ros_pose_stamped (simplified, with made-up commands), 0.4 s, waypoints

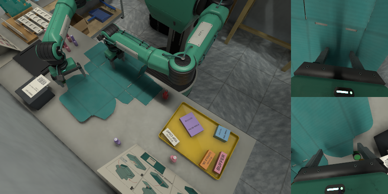R 744 -110 53, -4 3 -100, 95 -31 -5, 110. L 496 -40 15, 0 0 -100, -100 1 0, 65. Base. Camera 832 481 752, -33 -31 -89, -67 74 -1
right_pose: {position: {x: 0.7445, y: -0.1095, z: 0.0530}, orientation: {x: -0.809, y: -0.588, z: 0.009, w: 0.023}}
right_gripper: {position: 0.1100}
left_pose: {position: {x: 0.4962, y: -0.0398, z: 0.0148}, orientation: {x: -0.702, y: 0.712, z: 0.000, w: 0.000}}
left_gripper: {position: 0.0654}
base: {forward: 0.0000, left: 0.0000, turn_left: 0.000}

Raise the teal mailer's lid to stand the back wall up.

right_pose: {position: {x: 0.7396, y: -0.1044, z: 0.0232}, orientation: {x: -0.809, y: -0.588, z: 0.010, w: 0.023}}
left_pose: {position: {x: 0.4974, y: -0.0390, z: 0.0051}, orientation: {x: -0.703, y: 0.711, z: -0.002, w: 0.003}}
left_gripper: {position: 0.0656}
